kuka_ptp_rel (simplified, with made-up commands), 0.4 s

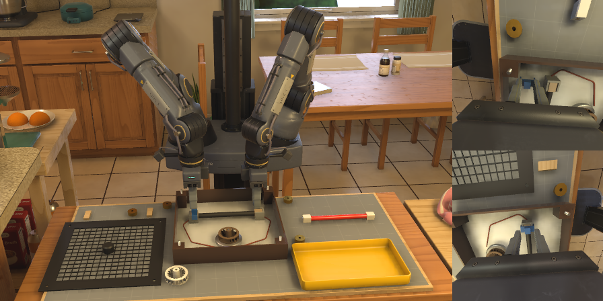R joints 3 42 23 105 -46 52 -44, 446 -115 833, 0 0 -100, -100 -6 0, 28. L joints -24 43 -3 115 -32 32 -36, 384 65 793, 0 0 -100, 100 6 0, 24. Torso joints 465. Base. Camera 1688 1 1592, -90 -2 -44, -1 100 -2

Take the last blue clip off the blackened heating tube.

L: PTP_REL {A1 0.27, A2 -2.94, A3 1.65, A4 -0.49, A5 1.50, A6 3.55, A7 -1.24}
L: GRIP(0.0)
